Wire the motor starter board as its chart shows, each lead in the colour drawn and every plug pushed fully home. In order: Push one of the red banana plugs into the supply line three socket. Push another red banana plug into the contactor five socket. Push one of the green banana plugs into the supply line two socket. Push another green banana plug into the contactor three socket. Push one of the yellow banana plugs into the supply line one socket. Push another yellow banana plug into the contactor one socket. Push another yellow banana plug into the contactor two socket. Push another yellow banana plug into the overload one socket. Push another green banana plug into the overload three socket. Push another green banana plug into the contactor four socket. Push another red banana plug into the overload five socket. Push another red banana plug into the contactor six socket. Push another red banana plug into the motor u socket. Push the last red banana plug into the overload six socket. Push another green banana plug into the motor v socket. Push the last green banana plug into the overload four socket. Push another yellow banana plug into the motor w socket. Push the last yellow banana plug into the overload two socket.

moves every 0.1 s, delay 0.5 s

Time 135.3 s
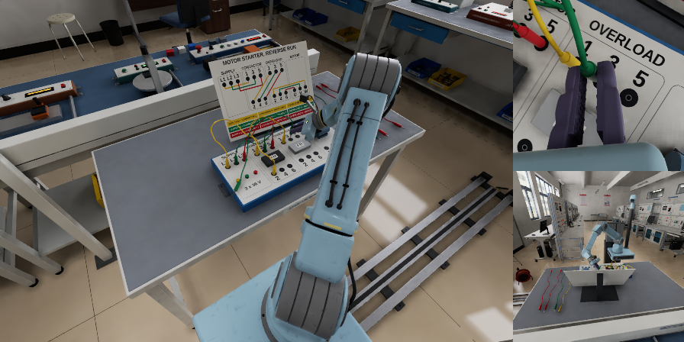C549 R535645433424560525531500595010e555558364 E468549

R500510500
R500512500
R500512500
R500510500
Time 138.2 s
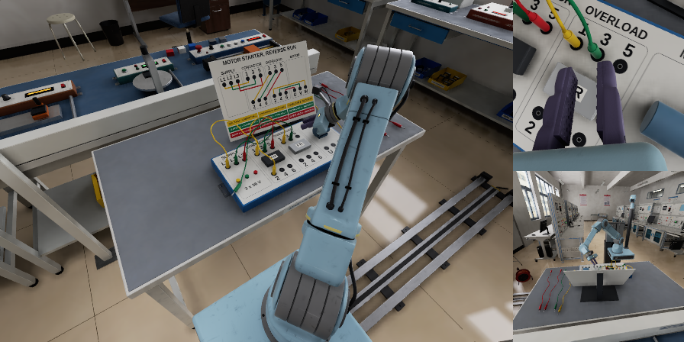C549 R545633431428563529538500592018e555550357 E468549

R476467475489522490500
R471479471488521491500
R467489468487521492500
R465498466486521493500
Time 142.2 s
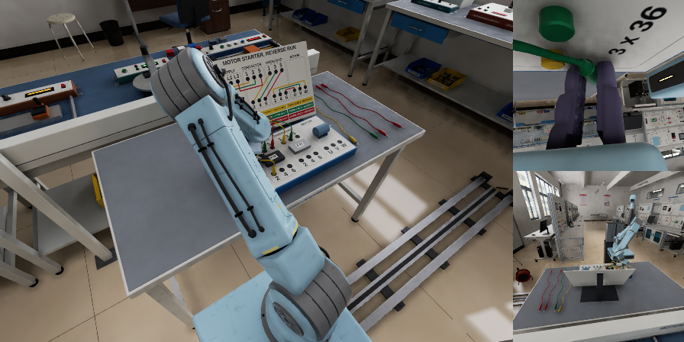C549 R487655371477587457588500452010e474549345 E468549

R502470501501499499500
R505454502505495498500
R508447504509490496500
R511447505514485494500
R512450506517481494500
R513453507519478494500
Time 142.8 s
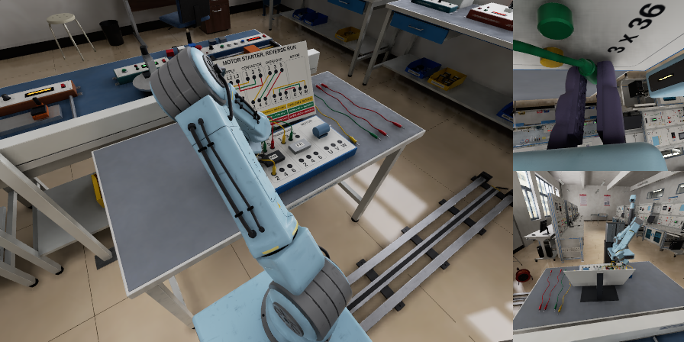C549 R488653371477587457588499452010e474548343 E468549

R514457509521478495500
R516459510522478498500e540472459
R519460511521478500500e549475463
R523463514521479501500
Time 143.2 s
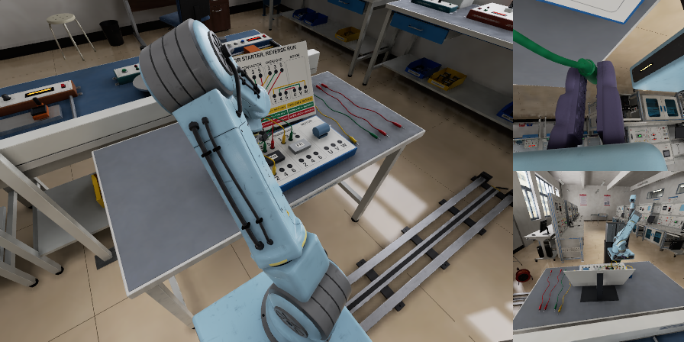C549 R491632373487593466593500464010e480533328 E468549

R525467517521479503500
R530472519521478505500
R532480519520479506500
R527490517516483506500
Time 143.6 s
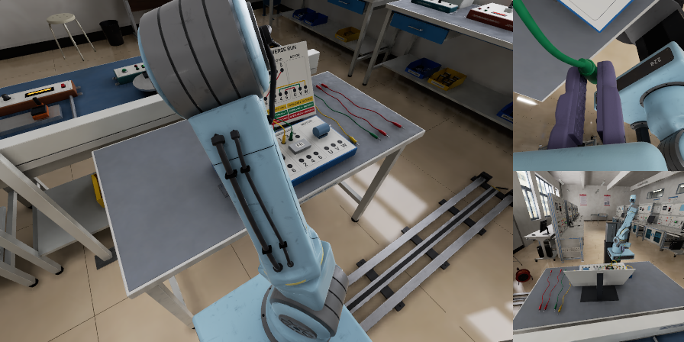C549 R497612376499600495600501497010e493520309 E468549

R522499514512487506500
R519504513510489505500
R518506512510489505500e499502513
R513511508509489506500e500502516
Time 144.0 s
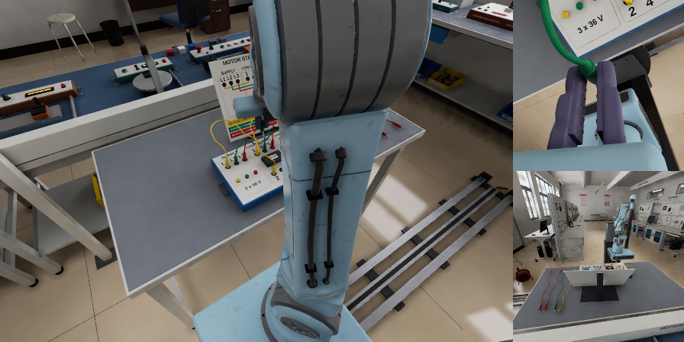C549 R508597383492597525595501530010e516513297 E468549

R509518506509488507500e499503521
R506521505509489506500e500505525
R505521504509489506500e502506526
R503523503509488508500e505508532
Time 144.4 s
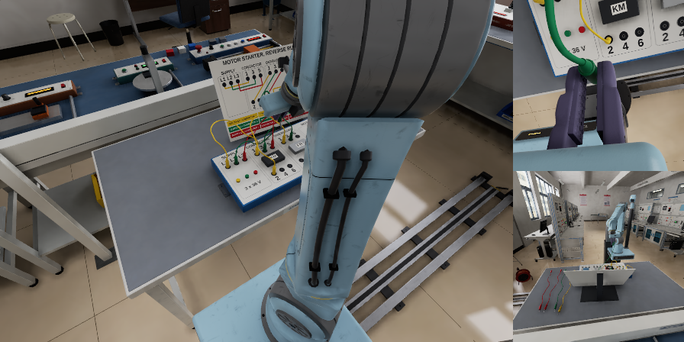C549 R519596390477589540587501550010e520513298 E468549

R501527503509487509500
R501529502509486509500
R501534502510486510500
R500543502509486512500
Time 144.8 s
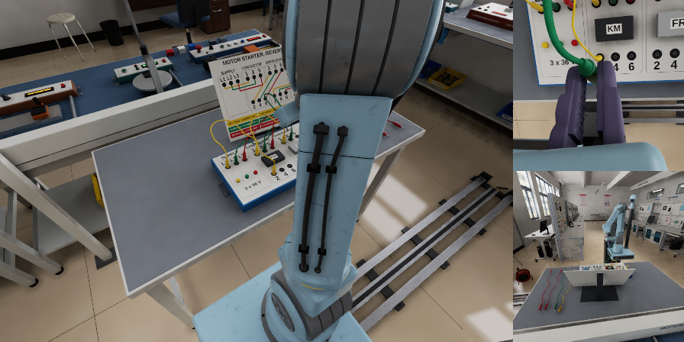C549 R523603392462581546578501563010e520514306 E468549

R500548501508487511500e528537560
R500550501505490508500e529538552
R500545500503495504500
R499538499
